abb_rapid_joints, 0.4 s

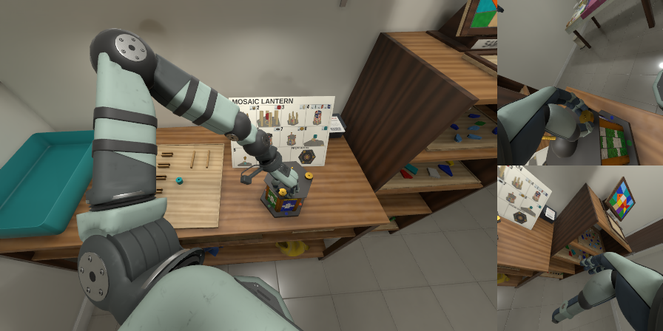R joints 169 53 58 123 79 -21 -25, 404 -251 422, 1 0 -100, 100 0 1, 81, tips 13 -10 103, 18 89 104, 3 90 105, -11 90 102. L joints 135 35 26 122 6 -13 -86, 416 109 168, 2 0 -100, -22 98 -1, 18, tips 12 -24 104, 20 -55 105, 6 -55 105, -8 -35 47. Torso joints 739. Base. Head 33 53. Camera 117 42 684, 51 33 -80, 55 -84 0
T_ROB_R: MoveAbsJ [169.1,53.0,57.8,123.3,79.0,-21.1,-24.6], vmax, fine, tool0;
T_ROB_R: g_MoveTo 80.6;
T_ROB_R: Set_thumb [12.5,-10.3,103.3];
T_ROB_R: Set_index [17.8,89.0,104.3];
T_ROB_R: Set_middle [3.3,89.6,105.3];
T_ROB_R: Set_ring [-10.6,89.9,102.2];
T_ROB_L: MoveAbsJ [134.7,35.1,26.1,122.5,5.6,-13.0,-86.0], vmax, fine, tool0;
T_ROB_L: g_MoveTo 18.1;
T_ROB_L: Set_thumb [11.9,-23.9,103.9];
T_ROB_L: Set_index [20.1,-54.6,105.0];
T_ROB_L: Set_middle [5.6,-54.8,104.6];
T_ROB_L: Set_ring [-8.5,-35.2,47.4];
Set_torso [738.9];
Set_base [0.0,0.0,0.0];
Set_head [33.1,52.7];

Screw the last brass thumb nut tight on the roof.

T_ROB_R: MoveAbsJ [169.4,53.1,57.8,123.5,79.1,-21.2,-24.5], vmax, fine, tool0;
T_ROB_L: MoveAbsJ [129.6,21.2,23.9,104.0,-0.6,-50.0,-119.5], vmax, fine, tool0;
T_ROB_L: g_MoveTo 3.2;
T_ROB_L: Set_thumb [14.5,-39.3,99.0];
T_ROB_L: Set_index [19.3,-47.9,103.2];
T_ROB_L: Set_middle [5.4,-47.3,101.7];
T_ROB_L: Set_ring [-8.4,-35.2,47.3];
Set_base [-0.1,0.1,0.0];
